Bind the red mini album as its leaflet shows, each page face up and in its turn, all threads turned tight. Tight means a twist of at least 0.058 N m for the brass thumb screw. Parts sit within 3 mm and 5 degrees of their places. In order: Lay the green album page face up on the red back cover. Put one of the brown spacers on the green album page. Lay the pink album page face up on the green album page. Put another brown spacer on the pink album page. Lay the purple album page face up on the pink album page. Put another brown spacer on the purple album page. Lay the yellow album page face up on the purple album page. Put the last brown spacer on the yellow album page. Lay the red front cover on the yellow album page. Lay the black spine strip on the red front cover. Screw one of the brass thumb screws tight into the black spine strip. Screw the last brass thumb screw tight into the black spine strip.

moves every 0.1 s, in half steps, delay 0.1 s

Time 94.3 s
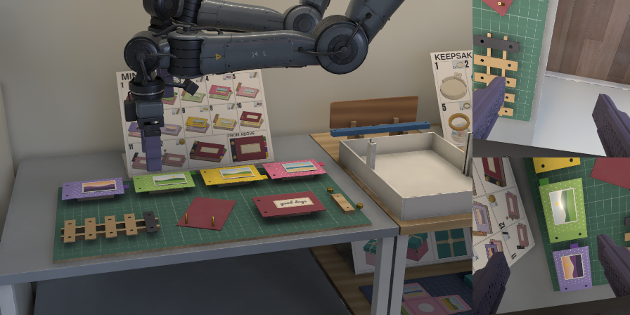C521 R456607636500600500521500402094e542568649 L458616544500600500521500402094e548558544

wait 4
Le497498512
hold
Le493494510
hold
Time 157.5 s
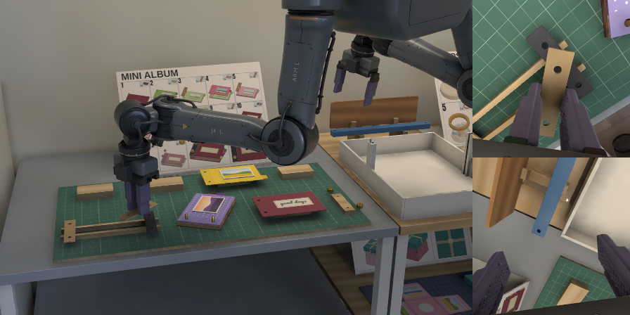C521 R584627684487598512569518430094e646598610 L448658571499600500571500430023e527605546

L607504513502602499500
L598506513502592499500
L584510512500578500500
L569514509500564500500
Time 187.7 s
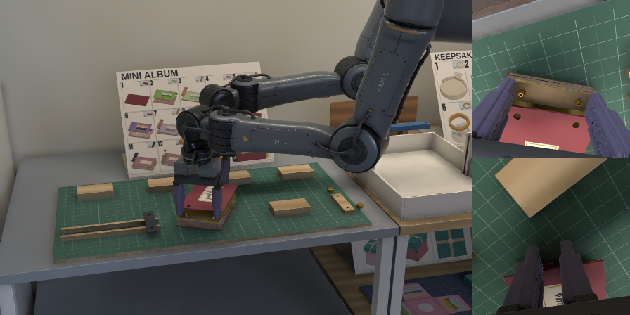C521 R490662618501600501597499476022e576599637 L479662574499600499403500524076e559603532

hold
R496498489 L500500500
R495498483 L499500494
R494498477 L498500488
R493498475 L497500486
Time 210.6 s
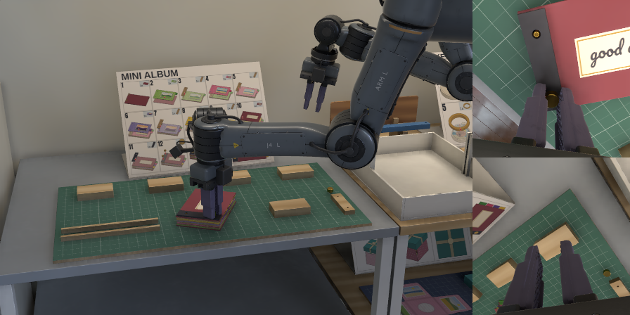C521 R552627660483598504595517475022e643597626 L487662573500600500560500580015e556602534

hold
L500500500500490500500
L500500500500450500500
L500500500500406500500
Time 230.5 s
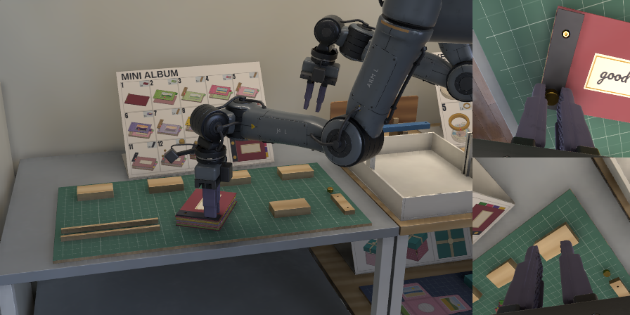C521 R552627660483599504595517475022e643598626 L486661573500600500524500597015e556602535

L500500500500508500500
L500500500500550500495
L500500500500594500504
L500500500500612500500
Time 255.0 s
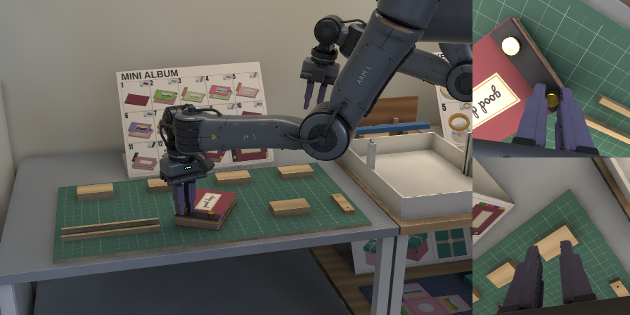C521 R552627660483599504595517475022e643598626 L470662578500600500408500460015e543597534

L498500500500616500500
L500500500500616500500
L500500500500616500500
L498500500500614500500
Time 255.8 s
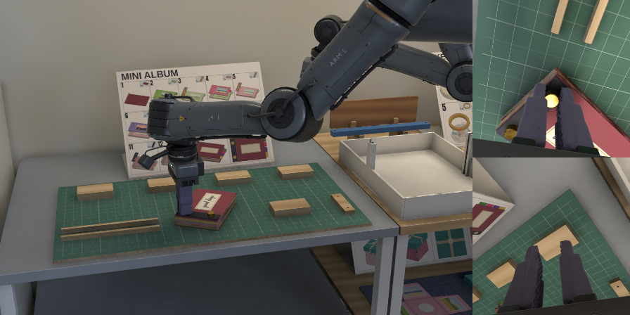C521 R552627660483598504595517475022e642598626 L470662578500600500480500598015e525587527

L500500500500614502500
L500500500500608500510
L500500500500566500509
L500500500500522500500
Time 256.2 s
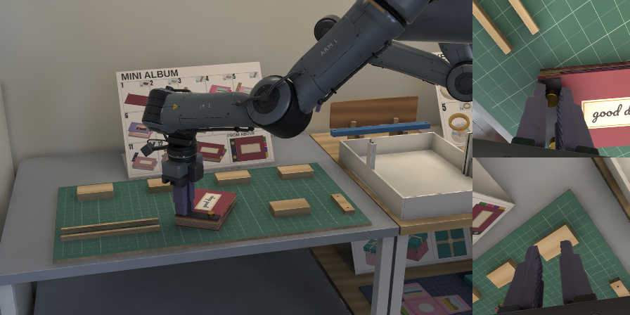C521 R552627660483599504595517475022e643598626 L470662578500600500562500579015e519582523

hold
L498500500500490500500
L498500500500450502500e516514507
L500500500500406500500
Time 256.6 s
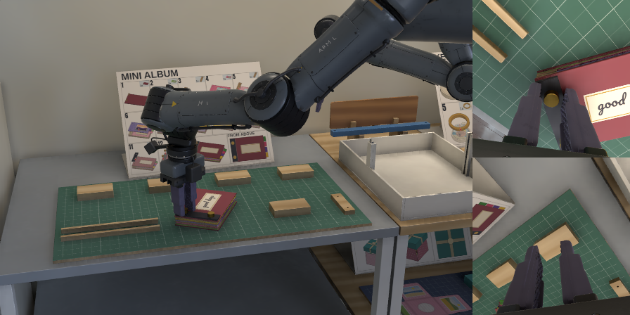C521 R552627660483599504595517475022e643598626 L470662578500600500567500574024e518581523

L502500502500386500500
L500500500500384500500
L500500500500384500500e532526519
L500500500498384500500
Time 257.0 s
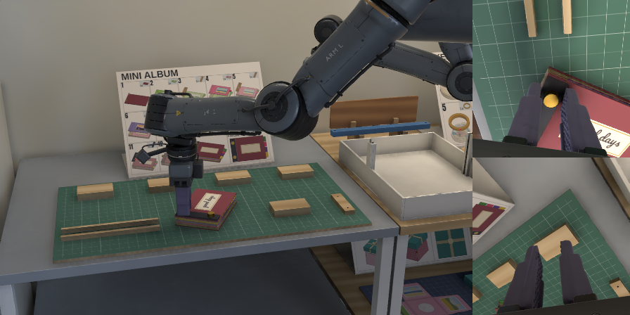C521 R552627660483598504595517475022e643597626 L470662578500600500494500600024e524585526

L500500502500386500500e548534528
L500500500500386502500
L504502497498384500500
L500500500498384500500
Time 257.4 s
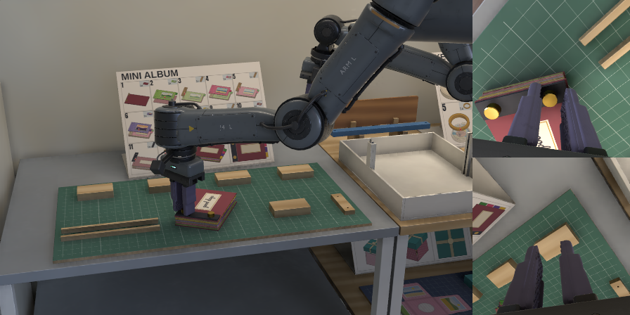C521 R552627660483599504595517475022e643598626 L470662578500600501419500559024e533592531

L498500502500384500500
L500500500500386500500
L500500500498386502500
L500500500498386502500
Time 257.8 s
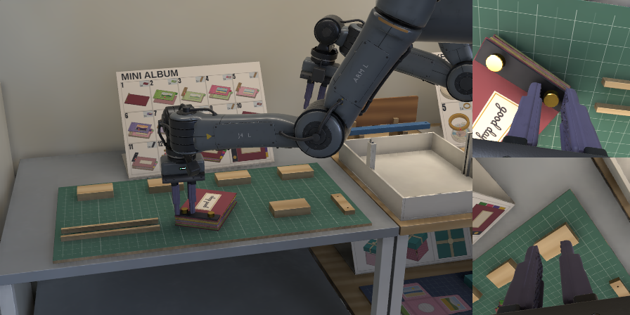C521 R552627660483599504595517475022e643598626 L470662578501600500404501473024e542597535

L500500500500384500500
L500500500500384500500
L500500500500386502500
L500500500498386502500
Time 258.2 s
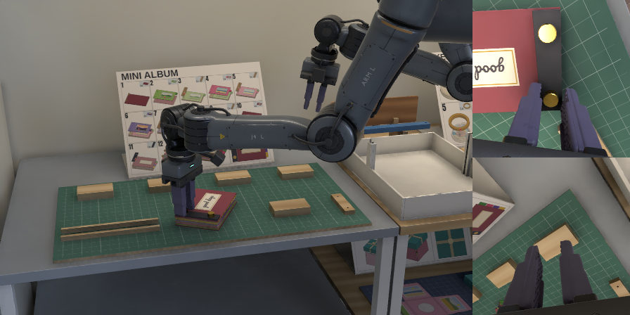C521 R552627660483599504595517475022e643598626 L470662578501600500460500408024e548599536

L500500500498384500500
L500500502500386500500
L500500502500386500500
L500500500500384500500
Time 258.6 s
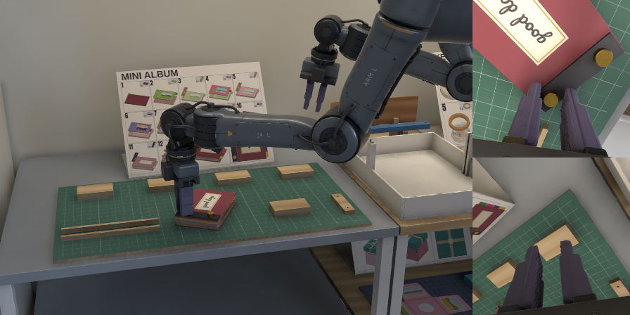C521 R552627660483598504595517475022e643598626 L470662578500600500546500411024e551600537

L498500500498384502500
L500500500498386500500
L500500500500386500500
L500500500500384500500
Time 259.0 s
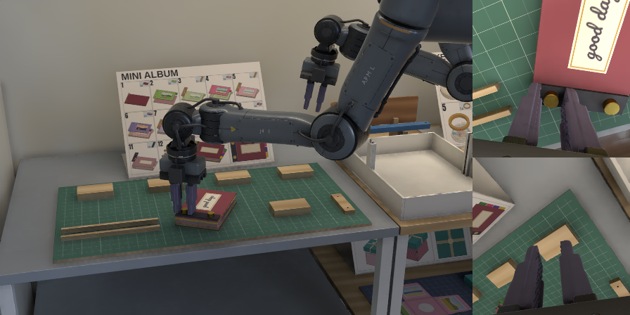C521 R552627660483599504595517475022e643598626 L470662578500600500598500479024e550599539

L500500500498384500500e491492516
L500500500498384500500
L500500498500386500500
L498498500500394500500
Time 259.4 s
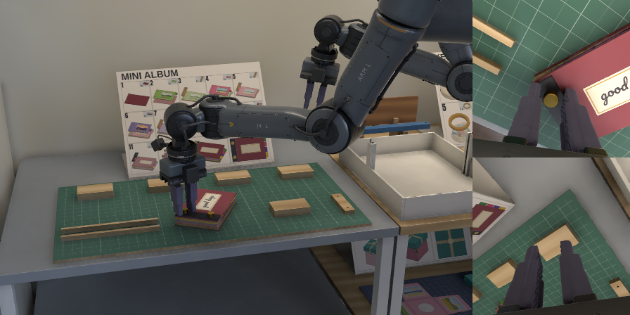C521 R552627660483598504595517475022e643598626 L470662578500600500577500564024e548597544

L500500500498434500500
L500500500498478500500
hold
L500500500
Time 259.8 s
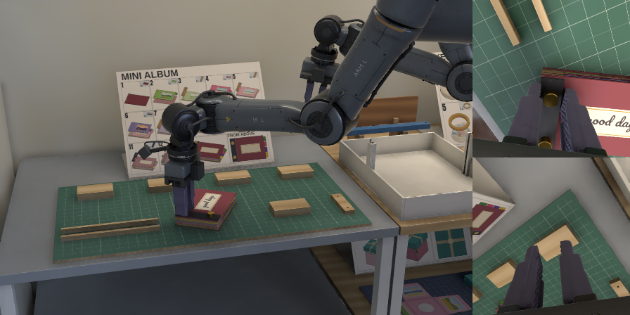C521 R552627660483599504595517475022e643598626 L470662578500600500535500594024e547595548

L500500500500502500486
hold
hold
hold
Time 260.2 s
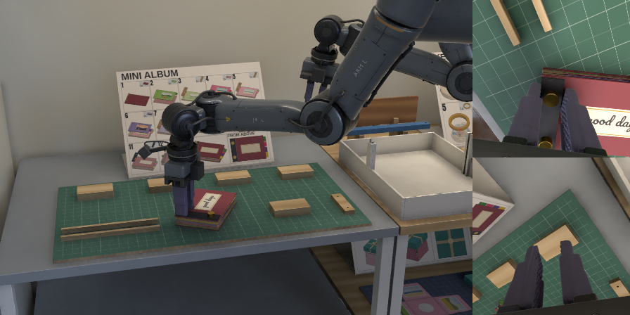C521 R552627660483599504595517475022e643598626 L470662578500600500536500593024e546595548

hold
hold
L500500500500508500500
L500500500500550500495
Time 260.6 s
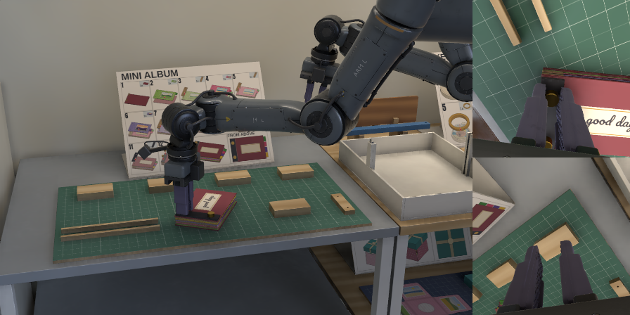C521 R552627660483599504595517475022e643598626 L470662578500600500537500593015e546595548

L500500500500594500504
L500500500500612500500
L500500500500616500500
L500500500500616500500
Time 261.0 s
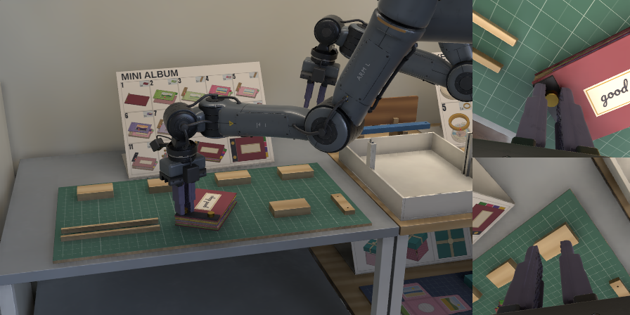C521 R552627660483599504595517475022e643598626 L470662578500600500588500548015e548597544

L500500500500616500500
L500500500500616500500
L500500500500616500500
L500500498500618500500
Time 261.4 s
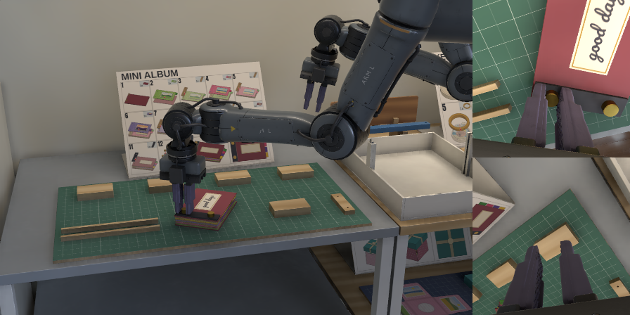C521 R552627660483599504595517475022e643598626 L470662578500600500593500462015e550599539

L500500498500616500500
L500500498500616500500
L500500498500616500500
L500500500500614500500
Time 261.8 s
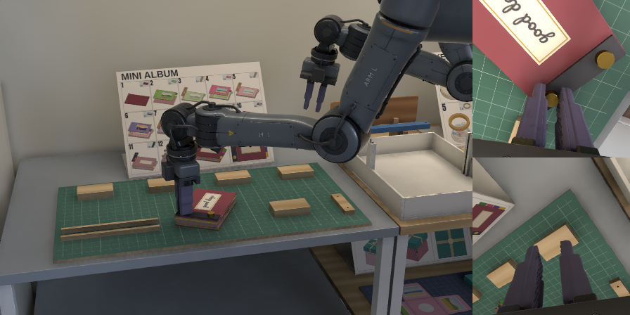C521 R552627660483598504595517475022e643598626 L470662578500600500528500404015e551600537

L500500500500614500500
L500500500500616500500
L500500500500616500500e473490495
L500500498500616500500
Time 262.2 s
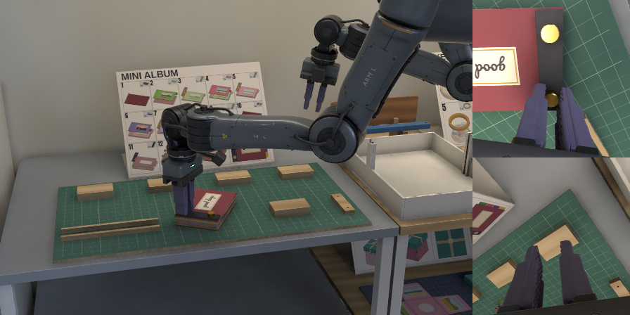C521 R552627660483599504595517475022e643598626 L470662578500600500443500418015e549599535

L500500498500616500500
L498500500498614500500
L498500500498614500500
L498500500500614500500
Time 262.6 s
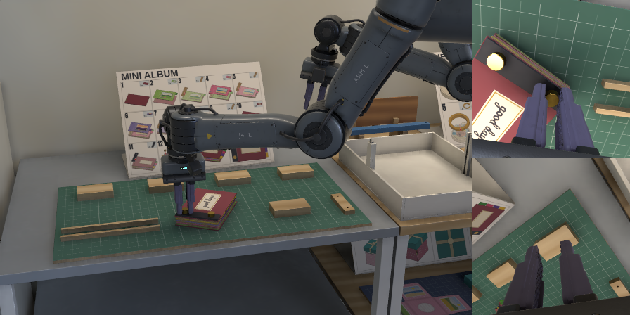C521 R552627660483599504595517475022e643598626 L470662578500600500400500492015e542596534

L498500500500616500500
L498500500500616500500
L500500500500614500500
L500500498500614500500
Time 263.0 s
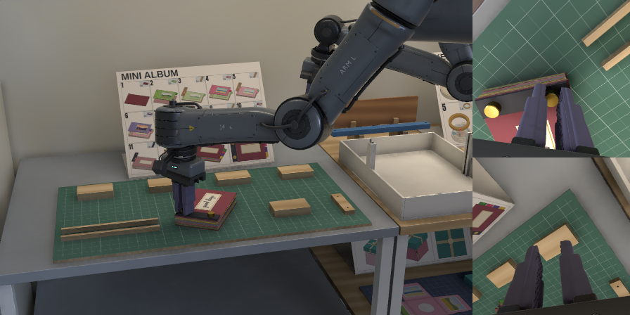C521 R552627660483598504595517475022e643598626 L470662578500600500431500573015e532591530

L500500498500616500500
L498500500500616500500e470478483
L498500500500616500500
L500500500500616500500
